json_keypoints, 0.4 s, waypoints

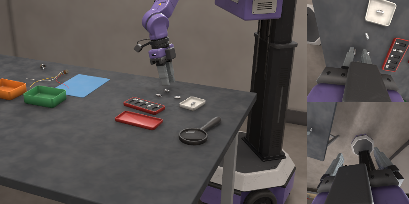R 422 39 309, 0 0 -100, 0 -100 0, 94. L 515 390 49, -17 19 -97, 75 66 0, 26. Camera 943 1837 628, -23 -89 -40, -97 25 0
{"right": {"points": [422.3, 39.4, 429.2, 422.2, 96.4, 309.2, 422.2, -17.6, 309.2]}, "left": {"points": [535.7, 366.7, 165.0, 532.6, 405.5, 49.1, 497.8, 374.6, 49.0]}}

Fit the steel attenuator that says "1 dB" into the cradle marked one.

{"right": {"points": [422.3, 39.7, 429.2, 422.3, 96.7, 309.2, 422.3, -17.3, 309.2]}, "left": {"points": [533.0, 362.5, 158.0, 526.5, 400.7, 42.2, 494.7, 366.9, 42.1]}}
